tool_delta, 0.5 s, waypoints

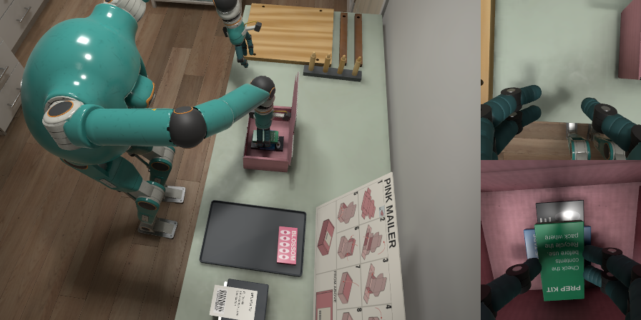R 51 1040 712, 6 100 1, -13 2 -99, 39, tips 0 -28 145, 12 29 146, -12 29 146. L -8 934 965, 26 97 -4, -15 0 -99, 40, tips 0 29 145, 12 -28 147, -12 -28 146. Base. Camera 1095, -3 86 51, 100 3 0

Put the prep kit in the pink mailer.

R500500509500500500485t500506499i500493499m500494498 L500500500t500500500i500500500m500500500 B500500500
